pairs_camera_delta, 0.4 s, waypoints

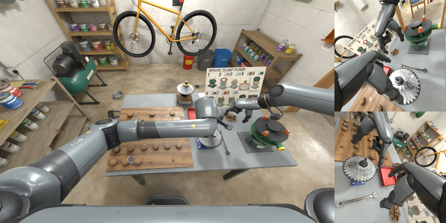R 357 27 625, 1 64 77, -80 -46 39, 50, tips 16 1 124, 28 91 125, 6 44 75, -13 40 66. L 231 72 592, 9 70 71, -64 59 -50, 71, tips 17 13 122, 29 -106 124, 6 -44 75, -13 -40 67. Base. Head 0 50. Camera 706, 0 -64 -77

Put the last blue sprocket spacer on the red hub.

R: position x=+0 y=+0 z=+0 grip=-1 thumb thumb_x=+0 thumb_y=+1 thumb_z=+0 index index_x=+0 index_y=+0 index_z=+0 middle middle_x=+0 middle_y=+0 middle_z=+0 ring ring_x=+0 ring_y=+0 ring_z=+0 | L: position x=-45 y=+10 z=-5 rotation rx=+0.0 ry=-4.7 rz=+0.2 grip=-17 thumb thumb_x=+0 thumb_y=-12 thumb_z=+2 index index_x=-1 index_y=+17 index_z=+0 middle middle_x=+0 middle_y=+0 middle_z=+0 ring ring_x=+0 ring_y=+0 ring_z=+0 | base forward=+0 left=+0 turn_left=+0.0 | head pan=-0.1 tilt=+0.0
